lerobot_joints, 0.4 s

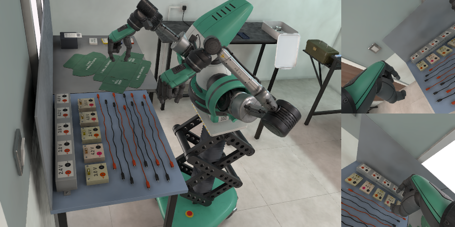R joints 134 16 -78 84 -95 101 -113, 496 25 410, 0 0 -100, 100 0 0, 21, tips 15 19 125, 15 67 126, 6 43 75, -10 40 67, -22 39 60. L joints 31 111 26 109 112 -91 26, 387 353 426, 0 0 -100, -100 0 0, 22, tips 15 -19 125, 15 -67 126, 6 -44 74, -10 -40 66, -21 -39 60. Torso joints 192. Base. Camera 677 1140 972, -29 -76 -58, -95 28 12
{"right_j1.pos": 133.7, "right_j2.pos": 16.2, "right_j3.pos": -77.7, "right_j4.pos": 83.9, "right_j5.pos": -95.1, "right_j6.pos": 100.7, "right_j7.pos": -113.3, "right_grip.pos": 22, "right_thumb_x.pos": 15.1, "right_thumb_y.pos": 18.5, "right_thumb_z.pos": 124.7, "right_index_x.pos": 15.3, "right_index_y.pos": 66.7, "right_index_z.pos": 125.5, "right_middle_x.pos": 6.0, "right_middle_y.pos": 43.1, "right_middle_z.pos": 74.6, "right_ring_x.pos": -9.9, "right_ring_y.pos": 39.9, "right_ring_z.pos": 66.5, "right_little_x.pos": -21.5, "right_little_y.pos": 38.6, "right_little_z.pos": 60.0, "left_j1.pos": 31.4, "left_j2.pos": 110.9, "left_j3.pos": 26.1, "left_j4.pos": 108.6, "left_j5.pos": 111.6, "left_j6.pos": -91.1, "left_j7.pos": 26.4, "left_grip.pos": 23, "left_thumb_x.pos": 15.1, "left_thumb_y.pos": -18.5, "left_thumb_z.pos": 124.7, "left_index_x.pos": 15.3, "left_index_y.pos": -66.7, "left_index_z.pos": 125.5, "left_middle_x.pos": 6.0, "left_middle_y.pos": -43.7, "left_middle_z.pos": 74.0, "left_ring_x.pos": -9.8, "left_ring_y.pos": -40.1, "left_ring_z.pos": 66.3, "left_little_x.pos": -20.9, "left_little_y.pos": -38.6, "left_little_z.pos": 59.9, "t1.pos": 191.8, "forward.pos": 0.0, "left.pos": 0.0, "turn_left.pos": 0.0}

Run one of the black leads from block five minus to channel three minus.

{"right_j1.pos": 133.7, "right_j2.pos": 16.2, "right_j3.pos": -77.7, "right_j4.pos": 83.9, "right_j5.pos": -95.1, "right_j6.pos": 100.7, "right_j7.pos": -113.3, "right_grip.pos": 0, "right_thumb_x.pos": 15.7, "right_thumb_y.pos": 31.8, "right_thumb_z.pos": 122.7, "right_index_x.pos": 16.3, "right_index_y.pos": 56.7, "right_index_z.pos": 123.0, "right_middle_x.pos": 5.9, "right_middle_y.pos": 43.2, "right_middle_z.pos": 73.7, "right_ring_x.pos": -9.9, "right_ring_y.pos": 40.0, "right_ring_z.pos": 65.5, "right_little_x.pos": -21.4, "right_little_y.pos": 39.1, "right_little_z.pos": 58.9, "left_j1.pos": 31.4, "left_j2.pos": 110.9, "left_j3.pos": 26.1, "left_j4.pos": 108.6, "left_j5.pos": 111.6, "left_j6.pos": -91.2, "left_j7.pos": 26.4, "left_grip.pos": 0, "left_thumb_x.pos": 15.7, "left_thumb_y.pos": -31.8, "left_thumb_z.pos": 122.7, "left_index_x.pos": 16.3, "left_index_y.pos": -56.7, "left_index_z.pos": 123.0, "left_middle_x.pos": 6.5, "left_middle_y.pos": -44.0, "left_middle_z.pos": 74.5, "left_ring_x.pos": -9.8, "left_ring_y.pos": -40.1, "left_ring_z.pos": 64.8, "left_little_x.pos": -20.8, "left_little_y.pos": -39.1, "left_little_z.pos": 58.9, "t1.pos": 191.8, "forward.pos": 0.0, "left.pos": 0.0, "turn_left.pos": 0.0}
